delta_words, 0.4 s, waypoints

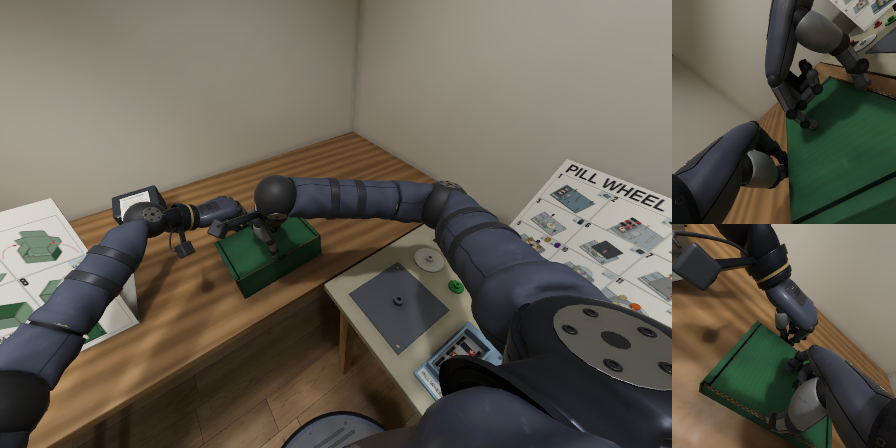R -169 456 383, 3 100 -4, -62 5 79, 42, tips 15 9 124, 15 88 125, 6 43 74, -10 40 66, -22 39 60. L -251 480 464, 21 92 33, -71 38 -59, 0, tips 13 -42 125, 17 -51 126, 6 -44 68, -9 -41 60, -21 -40 55. Base. Head -28 45. Camera 552, 0 71 71, 100 0 0

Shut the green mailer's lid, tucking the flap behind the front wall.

R down 2 tipaway 0 open 3t500496500i500498500m500500501r500500500l500500500 L right 0 open 1t504482493i503518492m500499496r499499498l500500498 B500500500
